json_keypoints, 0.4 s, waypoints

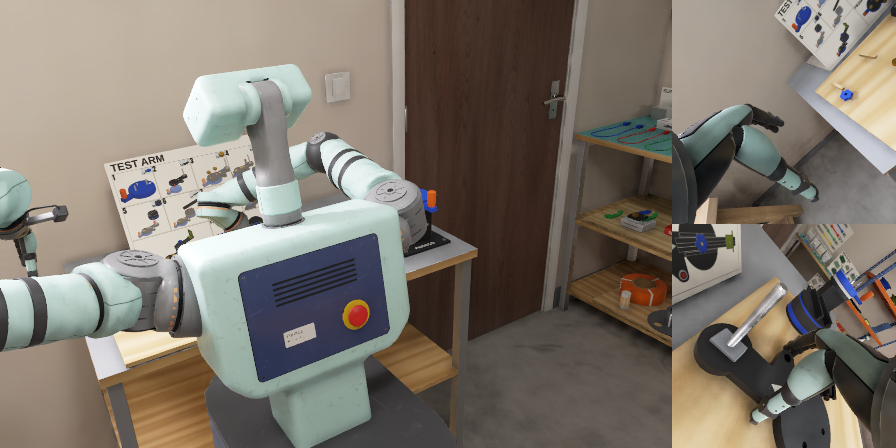R 522 -126 23, 0 -2 -100, -11 -99 2, 81, tips 13 -9 104, 18 87 105, 3 88 105. L 336 363 234, 0 0 -100, -100 0 0, 81, tips 13 10 103, 18 -89 104, 3 -90 105. Base. Camera -707 327 692, 80 -44 -41, -50 -87 -5
{"right": {"points": [521.8, -123.0, 143.3, 527.7, -76.0, 22.1, 516.2, -175.9, 24.6], "thumb": [12.7, -9.3, 103.6], "index": [17.8, 87.5, 104.8], "middle": [3.4, 88.2, 105.3]}, "left": {"points": [335.9, 362.7, 353.8, 285.6, 362.8, 233.8, 386.2, 362.9, 233.8], "thumb": [12.7, 10.4, 103.3], "index": [17.8, -89.0, 104.3], "middle": [3.5, -89.5, 105.3]}, "base": [0.0, 0.0, 0.000]}

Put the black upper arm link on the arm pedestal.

{"right": {"points": [521.8, -123.0, 143.4, 526.4, -87.2, 22.5, 517.5, -164.8, 24.4], "thumb": [13.7, 22.8, 106.3], "index": [17.0, 65.9, 107.2], "middle": [3.4, 75.2, 105.3]}, "left": {"points": [335.8, 362.5, 353.8, 285.5, 362.8, 233.8, 386.1, 362.9, 233.8]}, "base": [0.2, 0.2, 0.000]}
